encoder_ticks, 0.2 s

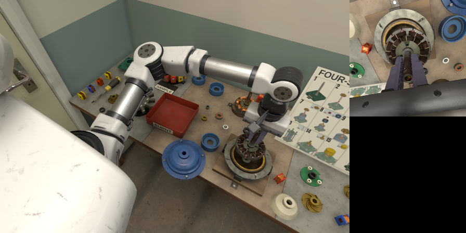R joints -15 105 82 101 74 95 93, 628 -300 966, -1 1 -100, 2 100 1, 14. Torso joints 574. Base. Camera 199 -266 1499, 54 34 -77, 53 -85 -1
1878,3237,2977,3202,2886,3133,3106,14,574,0,0,2048

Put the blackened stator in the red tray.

1800,3241,2943,3246,2869,3148,3132,0,574,0,0,2048
